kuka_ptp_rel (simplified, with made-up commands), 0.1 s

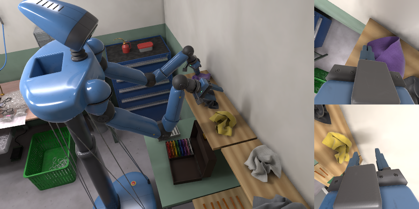R joints -1 42 125 -3 -109 -84, 648 -212 692, 85 -2 -53, 53 -10 84, 50. L joints 4 49 74 -6 -101 13, 742 289 483, 36 13 -92, 34 -94 0, 2. Torso joints 841. Base. Camera 201 -1064 1463, 12 75 -66, 97 -24 -9

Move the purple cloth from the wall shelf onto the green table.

L: GRIP(1.1)
